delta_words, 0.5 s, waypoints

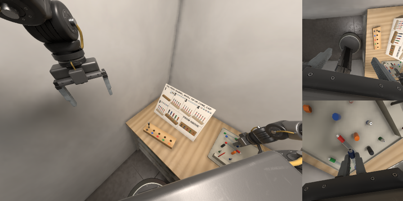R 592 714 266, -4 99 14, -97 0 -24, 15. L -208 249 259, 4 100 -8, 88 0 48, 110. Base. Camera 792, 0 72 69, 100 0 0

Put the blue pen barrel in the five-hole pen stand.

R left 108 up 36 near 1 tipnear 16 cw 30 close 6 L away 1 cw 1 B500500500
